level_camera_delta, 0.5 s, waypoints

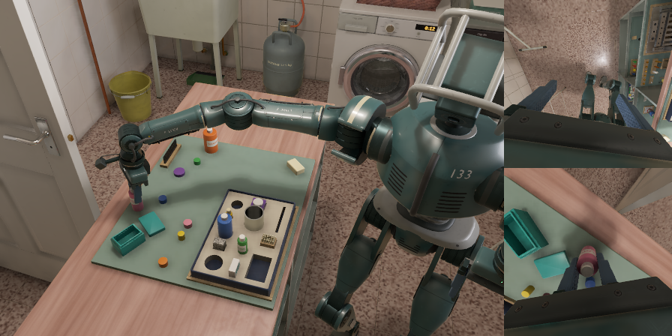R -352 956 920, -10 99 -6, -51 0 86, 32. L 429 746 429, 0 100 0, -81 0 59, 110. Base. Camera 1024, 0 68 73, 100 1 0

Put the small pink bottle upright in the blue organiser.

R567468497500500500495 L500500500
